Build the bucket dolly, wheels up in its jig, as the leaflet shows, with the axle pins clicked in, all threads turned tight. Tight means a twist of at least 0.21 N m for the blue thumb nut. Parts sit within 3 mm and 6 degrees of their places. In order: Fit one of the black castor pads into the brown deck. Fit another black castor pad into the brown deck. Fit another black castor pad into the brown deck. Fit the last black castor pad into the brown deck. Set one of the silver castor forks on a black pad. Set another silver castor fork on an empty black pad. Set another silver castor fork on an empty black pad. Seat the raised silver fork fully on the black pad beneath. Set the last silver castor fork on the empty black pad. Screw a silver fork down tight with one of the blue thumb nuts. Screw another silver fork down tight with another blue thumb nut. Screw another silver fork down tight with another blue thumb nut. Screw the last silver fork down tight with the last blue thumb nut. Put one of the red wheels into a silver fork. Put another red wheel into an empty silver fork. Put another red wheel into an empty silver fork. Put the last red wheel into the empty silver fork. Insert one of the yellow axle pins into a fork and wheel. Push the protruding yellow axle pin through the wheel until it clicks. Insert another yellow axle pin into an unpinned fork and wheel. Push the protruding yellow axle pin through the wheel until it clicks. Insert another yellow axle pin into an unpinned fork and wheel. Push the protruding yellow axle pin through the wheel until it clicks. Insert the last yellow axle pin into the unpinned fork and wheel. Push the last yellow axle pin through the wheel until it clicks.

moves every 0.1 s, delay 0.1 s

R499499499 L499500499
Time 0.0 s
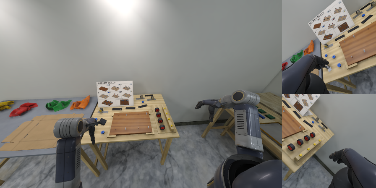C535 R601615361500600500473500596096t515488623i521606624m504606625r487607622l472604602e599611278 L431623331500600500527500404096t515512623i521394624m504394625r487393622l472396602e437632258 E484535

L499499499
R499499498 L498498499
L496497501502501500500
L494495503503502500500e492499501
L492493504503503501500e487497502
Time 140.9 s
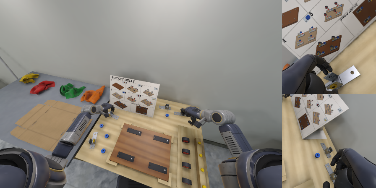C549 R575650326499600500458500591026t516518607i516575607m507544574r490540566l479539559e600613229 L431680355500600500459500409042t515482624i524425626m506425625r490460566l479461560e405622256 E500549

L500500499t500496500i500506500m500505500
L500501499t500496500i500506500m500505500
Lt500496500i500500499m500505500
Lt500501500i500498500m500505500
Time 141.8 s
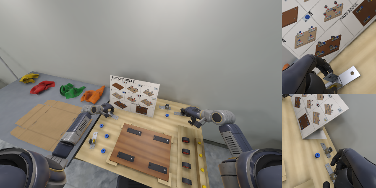C549 R575650326499600500458500591026t516518607i516575607m507544574r490540566l479539559e600613229 L431680355500600500459500409031t515477624i524431625m506431625r490460564l479461558e405622256 E500549

L504476496t501486497i499508498m500506498r500500497l501500498
L510468492t501484497i499510498m500507498r500500497l500500498
L517461487500499500500t501483496m500508498r500500497l500500498e497499495
L523457484t501481495i499511497l500500498e497499496
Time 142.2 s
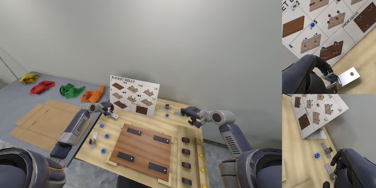C549 R575650326499600500458500591026t516518607i516575607m507544574r490540566l479539559e601613229 L434668353500600500459500409030t515476624i524431625m506432625r490460560l479461555e405622254 E500549

L526457483500498500500t502479494i498512497m499509497r500499497l500499498e499500499
L530460481m499510496l500499498e502501502
L535466480500499500500e505503504
L540473479500498500500r499499499l500499499e508504507
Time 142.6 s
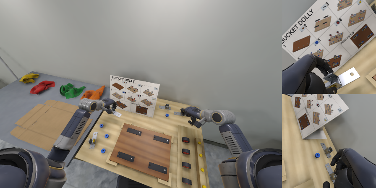C549 R575649326499600500458500591026t516518607i516575607m507544574r490540566l479539559e601613229 L447650345500600501461501408029t515476624i524431625m506432625r491459557l479460552e406623254 E500549

L544481479e512506509
L546488479500498500500e515507510
L548494479m500509497r500499499l500499499e517507510
L549497479500498499500e519507512
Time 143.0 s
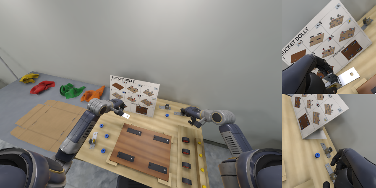C549 R575650326499600500458500591026t516518607i516575607m507544574r490540566l479539559e600613229 L466643336500600501464501407029t515476624i524431625m506432625r490459557l478459552e412626258 E500549

L549498479
L548500479500498500500
L548501479
L548503479500498500500
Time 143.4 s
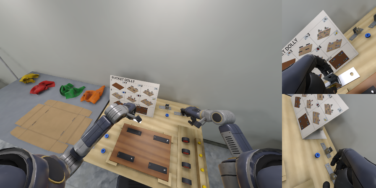C549 R575649326499600500458500591026t516518607i516575607m507544574r490540566l479539559e600613229 L488643328500600501467501406029t515476624i524431626m506432625r490458556l478458551e422628264 E500549

L547506479e523499522
L546510478501499499500e523498521
L543516477501498499500e524499516
L541521475
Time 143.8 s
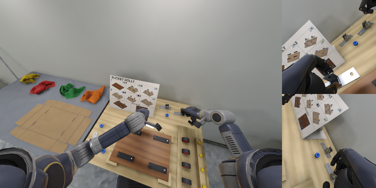C549 R574649326499600500458500591026t516518607i516575607m507544574r490540566l479539559e600613229 L508647319500600502469502405029t515476624i524431626m506432625r490458556l478458551e432628273 E500549

L539525475500499500500
L536528476500499500500
L530528479500499499500
L525527481500499499500
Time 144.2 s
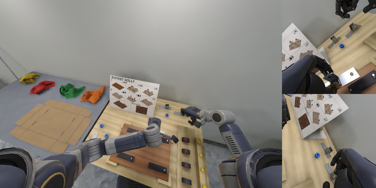C549 R574649326499600500458500591026t516518607i516575607m507544574r490540566l479539559e600613229 L525659309499600502471502404029t515476624i524431626m506432625r490458556l478458551e442628275 E500549

L516523487
L508517493
L502509497e502499502
hold
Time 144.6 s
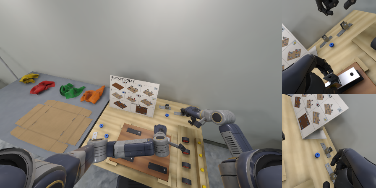C549 R574649326499600500458500591026t516518607i516575607m507544574r490540566l479539559e600613229 L531668304500600502472502404029t515476624i524431626m506432625r490458556l478458551e445628276 E500549

hold
hold
L499499499
L499499499500499500500
L499499499500499499500
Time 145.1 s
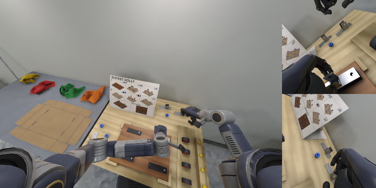C549 R574649326499600500458500591026t516518607i516575607m507544574r490540566l479539559e600613229 L532668304500600502472502404029t515476624i524431626m506432625r490458556l478458551e446628276 E500549

L498499499499499497500
L497499498498499495500
L497498499498499495500
L498498499498499496500
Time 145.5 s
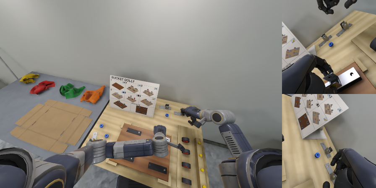C549 R574649326499600500458500591026t516518607i516575607m507544574r490540566l479539559e600613229 L531668304505600500474501403029t515476624i524431626m506432625r490458556l478458551e443629273 E500549

L499500498
L499502499
L499503499
L499505499
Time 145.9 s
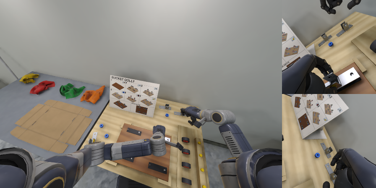C549 R574649326499600500458500591026t516518607i516575607m507544574r490540566l479539559e600613229 L531669304507600498475500403029t515476624i524431626m506432625r490458556l478458551e442629272 E500549

L499507499
L499507499
L499508499
L499507499
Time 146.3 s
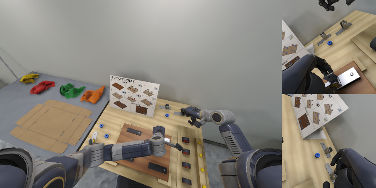C549 R574649326499600500458500591026t516518607i516575607m507544574r490540566l479539559e600613229 L531672304507600498475500403029t515476624i524431626m506432625r490458556l478458551e442630270 E500549

L499504499
Li498513497r500499500
L499500499
hold
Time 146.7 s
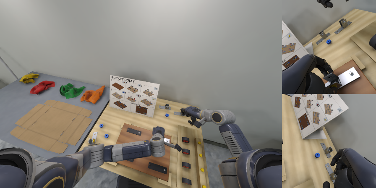C549 R574649326499600500458500591026t516518607i516575607m507544574r490540566l479539559e600613229 L531674304507600498475500403029t515476624i523431626m506432625r490457556l478458551e442630270 E500549

hold
hold
hold
L498499499
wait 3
Rt500500501i500501502m500500501
Rt501496508i500507511m499501512
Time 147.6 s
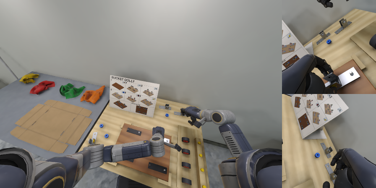C549 R574649326499600500458500591026t516518607i516576608m507544575r490540566l479539559e600613229 L531674304507600498475500403029t515476624i523431626m506432625r490457556l478458551e442630270 E500549

Rt501486515i501519516m498514534
Rt499476515i505525513m499536546
Rt498477507i507520505m501557535
Rt500485501m502547515
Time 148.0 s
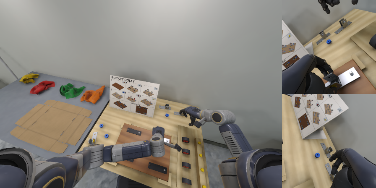C549 R574649326499600500458500591081t516495624i520603625m505579624r490540566l479539559e600613229 L531674304507600498475500403029t515476624i523431626m506432625r490457556l478458551e442630270 E500549

Rt500493499i503503500m501527502 Lt501480495i499513496
Rm500510499
hold
Rt499499500
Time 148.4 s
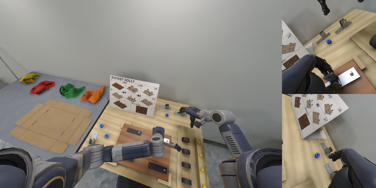C549 R574649326499600500458500591096t516488623i523605625m506606625r490540566l479539559e600613229 L531674304507600498475500403029t514476624i524432625m506432625r490457556l478458551e442630270 E500549

Rt499508501i500491501m500491500 L498500500t501490498i499506499m500504499
Rt499512501i500488500m500487500 Lt501500500i500499500m500501500
Rt500514501i500489500m500488500 L499500499t500501500i500498500m500498500
Ri501490499m500488500 Lt500502500i500497500m500497500
Ri501488500m500488500 Lt500503500i500497500m500496500
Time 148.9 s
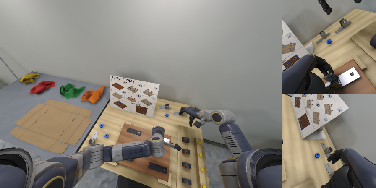C549 R574649326499600500458500591075t515502627i523592625m506593625r490540566l479539559e600613229 L531674304507600498475500403033t514478624i525430626m506430625r490457556l478458551e442630270 E500549

Rt500504498i500494500m500489500 Lt500508500i499492500m500492500r500501502l500501501
Rt500510499i500494500m500495500 Lt500508500i499492500m500492500r500502504l501502505
Rt500502500i500498500m500499500 Lr500501503l500501503
Rt500508500i500493500m500495499r500500499l500501499 Lt501502500r500501506l501501505
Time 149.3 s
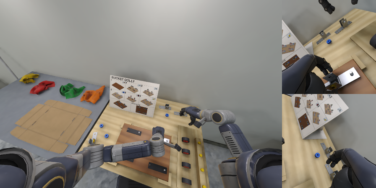C549 R574649326499600500458500591057t515510624i524582625m506582625r490540566l479539559e600613229 L531674304507600498475500403049t514485624i524422626m506422625r490459559l478460554e442630270 E500549

Rt500501500i500499500m500499500r500499500l500500501 Lm501499500l500501504
Rt500510500i499496500m500496500r500500499l501500500 Lr500501505
Rt500501500i500502500m500501501r500500501l501500501 Lr500500502l500500502
R498500502501501500500 L499495499r500500502
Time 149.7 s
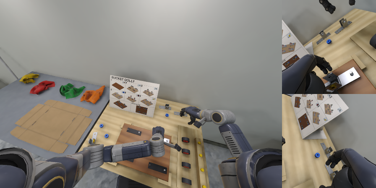C549 R574649326499600500458500591047t515515624i523578625m506578625r490540565l479539559e600613229 L531674304507600498475500403051t515487624i524421626m507420625r490460565l478461558e442630270 E500549

R496502508501502500500t500498500 L499488499l501500501
R493505515500505500500 L497478499
R490508523500508500500 L494468500500502500500e497496508
R487511530500511499500 L489459501500504500500e495495510
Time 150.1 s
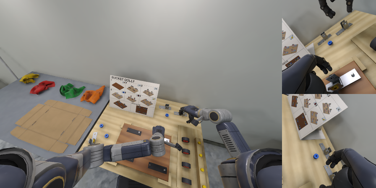C549 R573651332499600500463499593051t515514624i524580625m506580626r490540566l479539560e599616235 L530667304507600498475500403051t515486624i524421626m507420625r490460566l479461559e441630271 E500549

R484514537500514499500 L484453501500506501500e493496510
R483515541500516500500 L478451501500507501500e491496508
R483514542501517500500 L471453502500508501500e487496506
R483515541501518499500 L464460503501509501500e481498499
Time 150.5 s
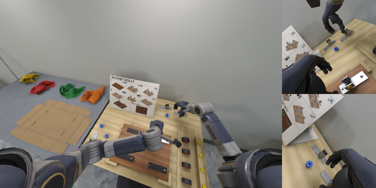C549 R566658348499600499483501599051t515514624i524580625m506580626r490540566l479539560e594620252 L523647305507600498466500406051t515486624i524421626m507420625r490460566l479461559e437628274 E500549

R483516541501518499500 L456470504501509502500e475501487
R485516537501516500500 L452480504500509502500e475506471
R488514531501513500500 L452488504500508501500
R490513524501510500500 L455493503500508501500
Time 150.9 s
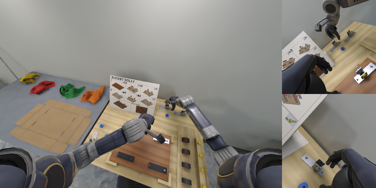C549 R560665365499600499508501600051t515514624i524580625m506580626r490540566l479539560e588620268 L504636307505600498453501412051t515486624i524420626m507420625r490460566l479461559e427630262 E500549

R494512516501507499500 L458496504501507501500e466494482
R497511509501505499500 L459498504501507502500e450482496
R499508505501503500500 L455500504500507502500e448477490
R499504501 L450501504500508501500
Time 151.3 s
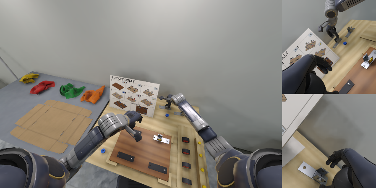C549 R557671372500600500517500598051t515514624i524580625m506580626r490540566l479539560e585619274 L485634309503600499443501418051t515486624i524420626m507420625r490460566l479461559e408624255 E500549

L446502504500509501500
L445505504500509501500
L446510505500508501500
L448516505501508501500
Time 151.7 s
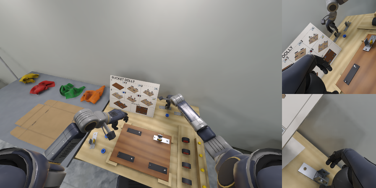C549 R557671372500600500518500598051t515514624i524580625m506580626r490540566l479539560e585619274 L462636311501600499433500426051t515486624i524420626m507420625r490460566l479461559e393613239 E500549

L452521505501508501500e490484470
L459526504500507501500
L469527503500505500500
L479523502501504500500
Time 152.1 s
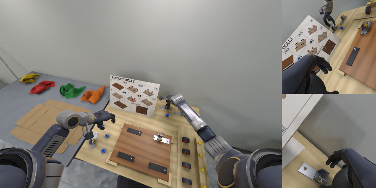C549 R557671372500600500518500598051t515514624i524580625m506580626r490540566l479539560e585619274 L442646314500600500425500433051t515486624i524420626m507420625r490460566l479461559e390608228 E500549

L488515500
L495507499500501501500
hold
hold
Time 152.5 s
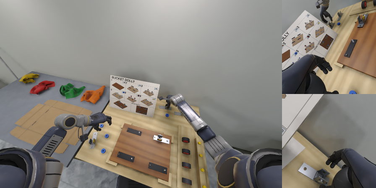C549 R557671372500600500518500598051t515514624i524580625m506580626r490540566l479539560e585619274 L438652314500600500423500436051t515486624i524420626m507420625r490460566l479461559e390607227 E500549

hold
hold
L501499499
L502499499
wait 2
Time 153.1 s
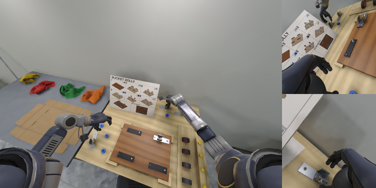C549 R557671372500600500518500598051t515514624i524580625m506580626r490540566l479539560e585619274 L438651314500600500423500436051t515486624i524420626m507420625r490460566l479461559e390608227 E500549

hold
R503505501
R505511502
R504514501
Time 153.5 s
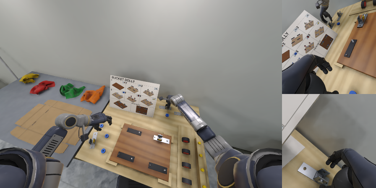C549 R559674373500600500518500598051t515514624i524580625m506580626r490540566l479539560e585619274 L438651314500600500423500436051t515486624i524420626m507420625r490460566l479461559e390608227 E500549

R502514500
R501511500
R500508499
R500505499
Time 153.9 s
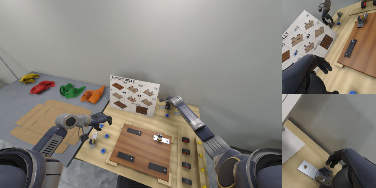C549 R559679373500600500518500598051t515514624i524580625m506580626r490540566l479539560e584620274 L438651314500600500423500436051t515486624i524420626m507420625r490460566l479461559e390608227 E500549

hold
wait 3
Rt500505500i500496500m500495500
R500500499i500495500
Rt500505500i500495500m500494500
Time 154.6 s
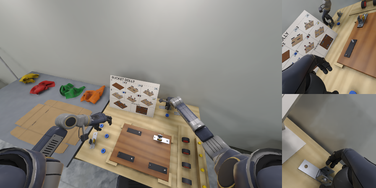C549 R559679373500600500518500598046t515516624i524578625m506577626r490540566l479539560e583620274 L438651314500600500423500436051t515486624i524420626m507420625r490460566l479461559e390608227 E500549

R500501498t500504500i500495500m500494500
Rt500504500i500495500m500494500
Rt500504500i500495500m500494500
Rt500499500i500495500m500500499
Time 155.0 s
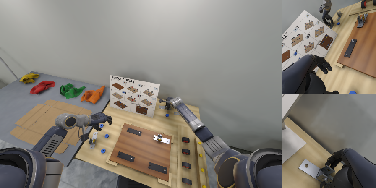C549 R559680373500600500518500598036t515520624i524572625m506571626r490540566l479539560e583620274 L438651314500600500423500436051t515486624i524420626m507420625r490460566l479461559e390608227 E500549

Rt500504500i500499500m500497499
Rt501513498i499496499m500494498r500500497l500500498
Rt501521495i499493498m500490497l500500497
Rt502523494i499491498m500489497r500500497
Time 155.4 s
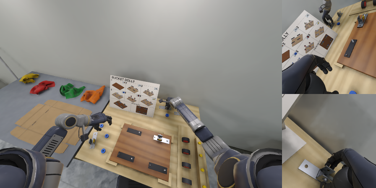C549 R559680373500600500518500598033t515522625i524570625m506570625r490540564l479539558e583620274 L438651314500600500423500436051t515486624i524420626m507420625r490460566l479461559e390608227 E500549

Rt501523494i499489497m500488496r500500497l501500497
Rt501522494m500487496r500500497
R501499500r500500497l501501498
Rr500500497l500500498
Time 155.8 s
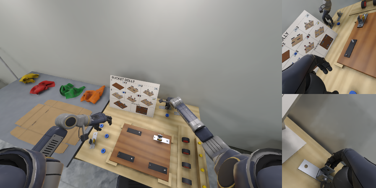C549 R559680373500600500518500598032t515522624i524569625m506569626r490540561l479539555e583620274 L438651314500600500423500436051t515486624i524420626m507420625r490460566l479461559e390608227 E500549

hold
Rt502522494r500501497l500500498
hold
R500495499e504497502
R500488498r499501499l500501499
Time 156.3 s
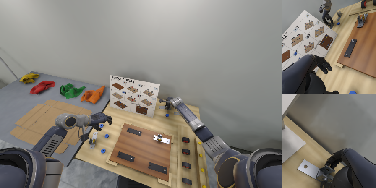C549 R559680373500600500518500598031t515523624i524569625m506569626r490541557l479540552e584620274 L438651314500600500423500436051t515486624i524420626m507420625r490460566l479461559e390608227 E500549

R500482494500497500500
R499479485500492500500
R497479476500487500500m499489496r500501499l500501499
R495481470500484500500
